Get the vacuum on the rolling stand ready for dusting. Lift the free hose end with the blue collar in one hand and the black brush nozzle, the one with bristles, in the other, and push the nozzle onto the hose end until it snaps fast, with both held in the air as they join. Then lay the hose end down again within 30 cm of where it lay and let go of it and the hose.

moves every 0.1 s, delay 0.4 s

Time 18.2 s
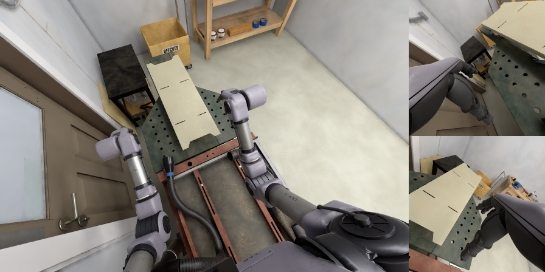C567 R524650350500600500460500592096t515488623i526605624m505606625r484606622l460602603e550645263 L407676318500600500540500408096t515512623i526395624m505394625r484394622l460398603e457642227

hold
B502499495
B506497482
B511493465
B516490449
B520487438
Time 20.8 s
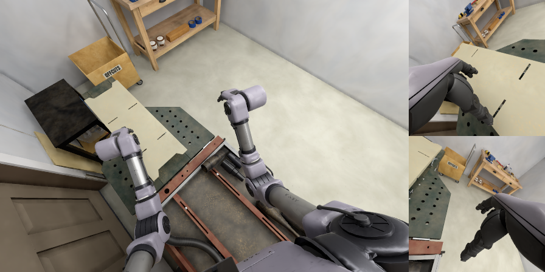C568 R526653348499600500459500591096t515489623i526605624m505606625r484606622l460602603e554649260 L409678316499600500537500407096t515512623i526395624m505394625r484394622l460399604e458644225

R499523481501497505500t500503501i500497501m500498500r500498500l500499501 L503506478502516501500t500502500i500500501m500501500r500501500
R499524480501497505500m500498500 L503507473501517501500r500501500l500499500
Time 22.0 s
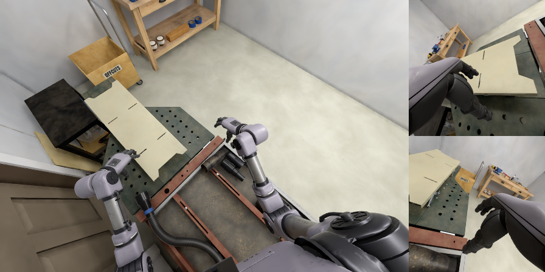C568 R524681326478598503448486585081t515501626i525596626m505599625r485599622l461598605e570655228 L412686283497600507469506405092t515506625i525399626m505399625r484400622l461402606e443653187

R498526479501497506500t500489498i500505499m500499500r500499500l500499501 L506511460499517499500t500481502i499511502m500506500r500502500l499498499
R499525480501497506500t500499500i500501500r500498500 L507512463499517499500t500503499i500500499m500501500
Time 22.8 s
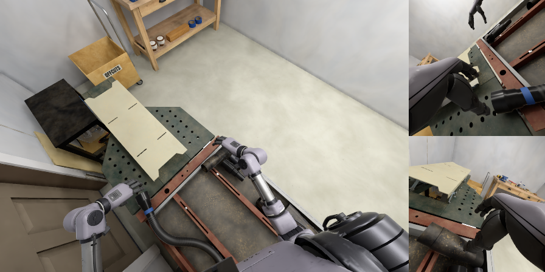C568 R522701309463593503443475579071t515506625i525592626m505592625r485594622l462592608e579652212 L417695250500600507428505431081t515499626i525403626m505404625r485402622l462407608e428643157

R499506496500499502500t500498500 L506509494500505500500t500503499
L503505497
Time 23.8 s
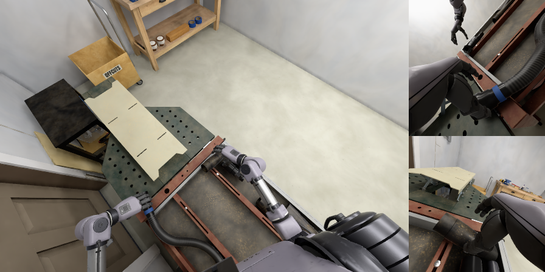C568 R521709303457590502442471576077t515501624i525593625m505593625r485593622l463591608e581651210 L423705240502600508414505448081t515501624i525405625m505405625r485405622l463409608e432644154

R489528498 L500530503
R487527499500501500500 L500530502
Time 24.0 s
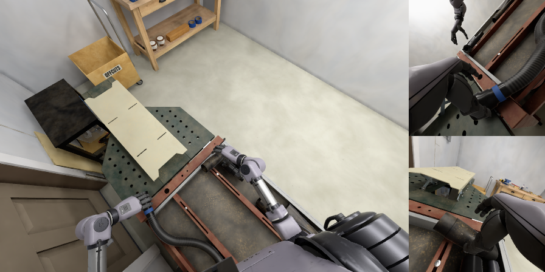C568 R521711302457590502443471576077t515501624i525593625m505593625r485593622l463591608e580651210 L423707240502600507415505448081t515501624i525405625m505405625r485405622l463409608e433645155

R489523500 L500526502
R491519501 L500521501
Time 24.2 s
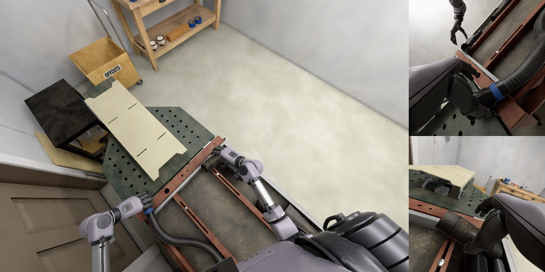C568 R519715302457590503444471578077t515501624i525593625m505593625r485593622l463591608e577652210 L423713240502600507414505449081t515501624i525405625m505405625r485405622l463409608e435647158

R495512501 L501513501
R496508500 L501509500
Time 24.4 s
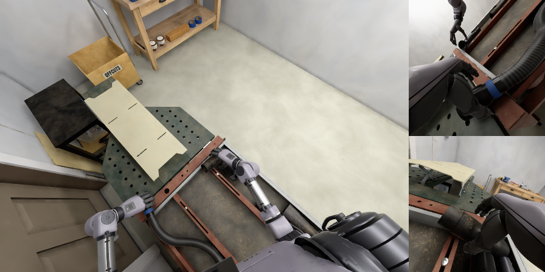C568 R516721301457590504445471578077t515501624i525593625m505593625r485593622l463591608e573653211 L423719241502600507414505449081t515501624i525405625m505405625r485405622l463409608e438649162

hold
L499501500
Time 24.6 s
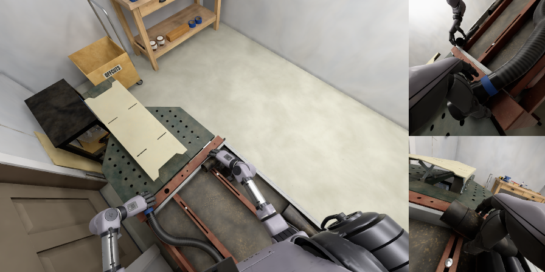C568 R514725302457590504445471578077t515501624i525593625m505593625r485593622l463591608e571653213 L423723241502600507414505449081t515501624i525405625m505405625r485405622l463409608e439650164

hold
Rt501503500i499494500m500496500r500496500l501496501 Lt500496500i500504500m500504500r500504500l501504501
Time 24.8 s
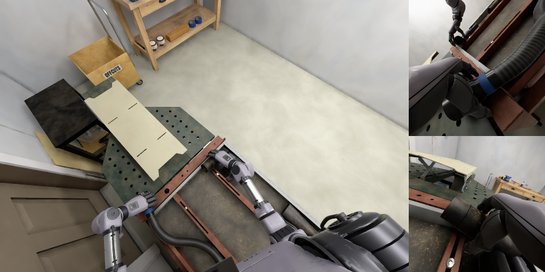C568 R514727302457590504445471578077t515501624i525593625m505593625r485593622l463591608e570653214 L423726241502600507414505449081t515501624i525405625m505405625r485405622l463409608e440650165

Rt501505500i499493500m500495500r500495500l501495501 Lt500494500i500505500m500505500r500505500l501505501
Ri499493500m500495500r500495500l501496501 Li500505500m500505500r500505500l501504500
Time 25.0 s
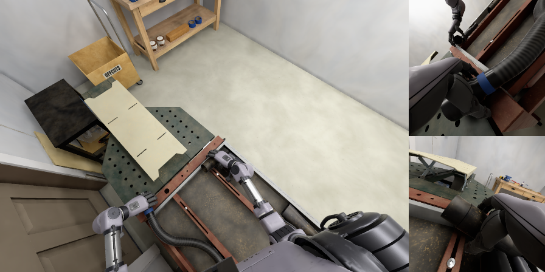C568 R513727302457590504445471578077t514501624i525593625m505593625r485593622l463591608e570653214 L423726241502600507414505449081t515501624i525405625m505405625r485405622l463409608e440650165

Rt500505500i499493500m500495500r500495500l500499499 Lt500495500i500505500m500505500r500505500l500498499
Rt500505500i499494500m500495500r500495500l499505499 Lt500495500i500505500m500505500r500505500l499495499
Rt500505500i499494500m500495500r500495500 Lt500495500i500505500m500505500r500505500
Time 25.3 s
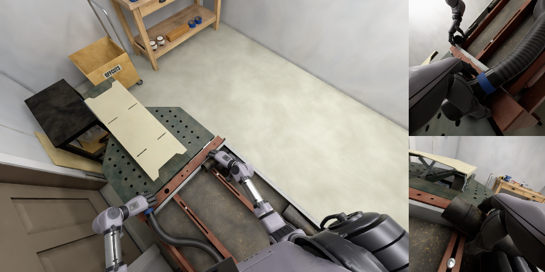C568 R513727302457590504445471578073t515502624i524589625m505591625r485591622l464587610e570653214 L423726241502600507414505449077t515499624i525407625m505407625r485407622l464413610e440650165

Rt500505500i500495500m500495500r500495500 Lt500495500i500505500m500505500r500505500
Rt500505500i500495500m500495500r500495500 Lt500495500i500505500m500505500r500505500
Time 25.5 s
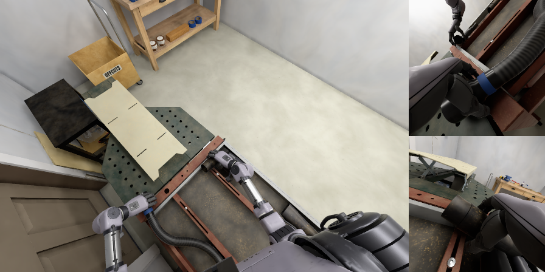C568 R513727302457590504445471578066t515505624i524585625m505588625r486588622l464583611e570653214 L423726241502600507414505449071t515496624i524410625m505410625r485410622l465417611e440650165

Rt500505500i500500501m500495500r500495500 Lt500495500i500505500m500505500r500505500
Rt500499500m500495500r500495500 Lt500496500i500505500m500505500r500505500
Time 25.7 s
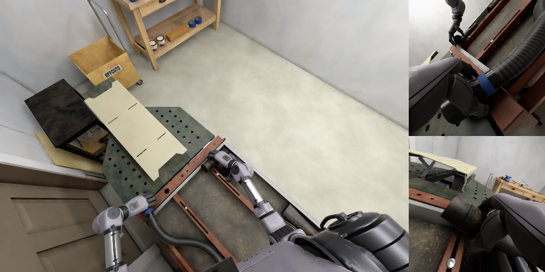C568 R513727302457590504445471578060t515508624i524581625m505584625r486585622l464584611e570653214 L423726241502600507414505449064t515493624i524414625m505414625r486413622l464415610e440650165

Rt501510500i500495500m500498500r500499500 Lt500496500i500505500m500505500r500505500
Rt503533493i499483497m500492498r500496499l499500500 Lt500501500i500505500m500505500r500505500
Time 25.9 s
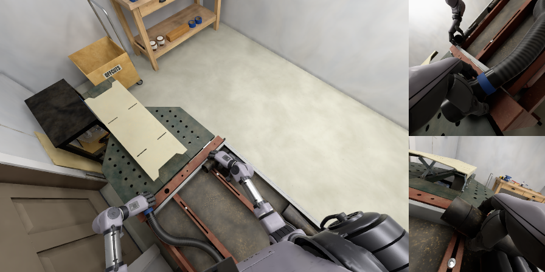C568 R513727302457590504445471578055t515511624i523579625m505581625r486581622l464587610e570653214 L423726241502600507414505449058t515490624i524417625m505417625r486416622l464413610e440650165

Rt505553481i498473492m500487496r500493499l500499500 Li500505500m500505500r500499500
Rt506557475i498470490m500484495r501491499l500498500 Li500505500m500505500r500499500
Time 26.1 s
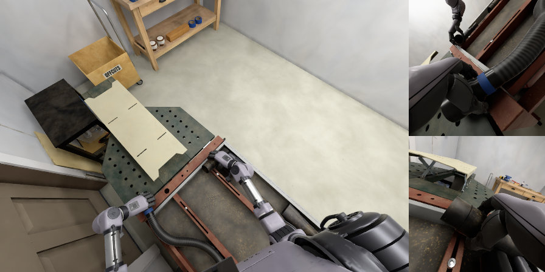C568 R513727302457590504445471578053t514511624i523579626m505579625r486579622l464587610e570653214 L423726241502600507414505449052t515487624i524420625m505420625r486419622l464413610e440650165

Rt506557474i497467489m500481494 Li500505500m500505500
Rt507556474m500480494l500498500 Li500505500m500505500
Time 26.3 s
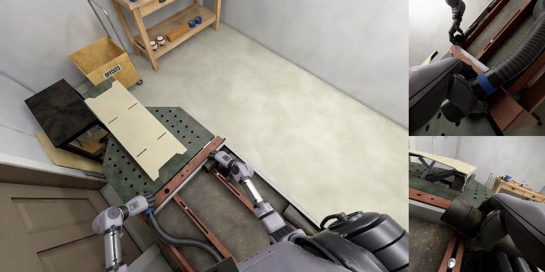C568 R513727302457590504445471578051t515512625i523577626m505579626r486579622l464587610e570653214 L423726241502600507414505449049t516487624i523423625m505423625r486421622l464413610e440650165

Rl500498500 Li500505500m500499500
Rl500498500 Li500505500m500499500
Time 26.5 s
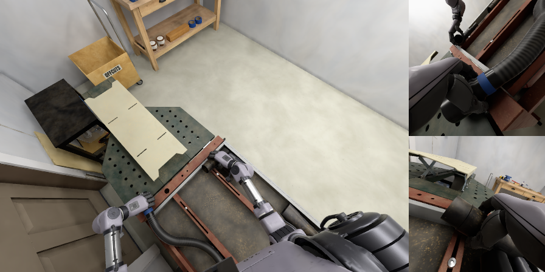C568 R513727301457590504445471578047t515515624i523577625m505578625r486579622l464586610e570653214 L423726241502600507414505449047t516488624i523426625m505426625r486421622l464413610e440650165

Lt501477497i499510498m500506498r500503500
Lt503455487i498520493m500514496r500506499l500501500
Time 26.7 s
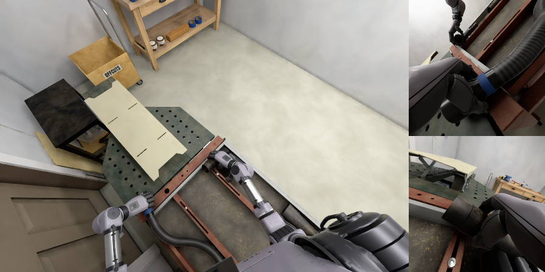C568 R513727301457590504445471578047t514516624i523577625m505578625r486580622l464585610e570653214 L423726241502600507414505449045t515489624i523429625m505428626r486420622l464413610e440650165

Ri497467489r501490498l500498500 Lt506443474i498528487m500518493r501508499l500502500
Lt506452477i498527487m500517493r501508499l500504501
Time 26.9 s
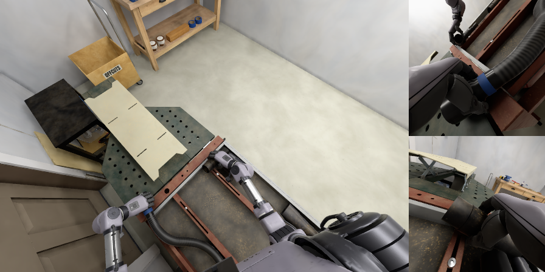C568 R513727301457590504445471578047t514516624i523577625m505578625r486580622l464583610e570653214 L423726241502600507414505449045t515489624i522431626m505428626r486420622l464413610e440650165

Lt506451475i498530487m500520492l500503501
Lt505456478i498526490m500516494r500507499l499503501
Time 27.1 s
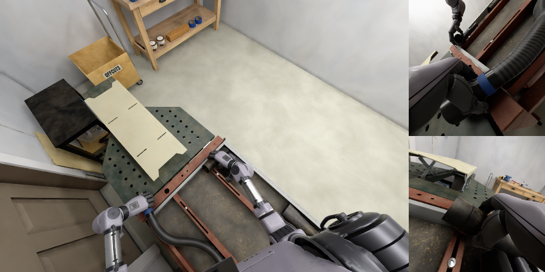C568 R513727301457590504445471578047t514516624i523577625m505579625r486580622l464583610e570653214 L423726241502600507414505449035t515482624i522434625m505430625r486422622l464413610e440650165

Ll499503501
Lr500507499l499503501
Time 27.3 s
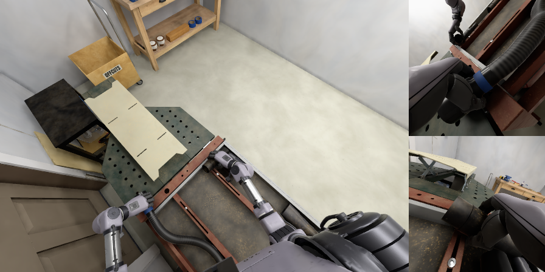C568 R513727301457590504445471578047t514516624i523577625m505578625r486580622l465582610e570653214 L423726241502600507414505449024t516474622i522437623m505434624r487426621l464414610e440650165

Li498527489l499503501
R500498501 L500497500r500507499l499503501
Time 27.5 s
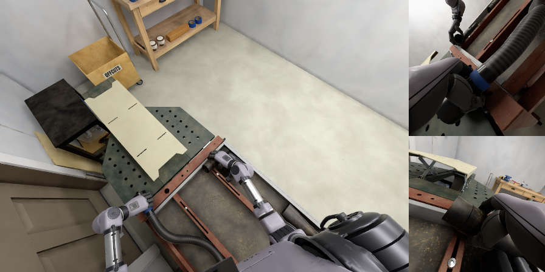C568 R513727301457590504445471578047t514516624i523577625m505578625r486580622l465582610e570653214 L423726241501600507414505449021t516473622i522438623m505436624r487427621l464415610e440650165

R500494501 L500494500r500508498l499503501
R500487500 L500487500l499503500
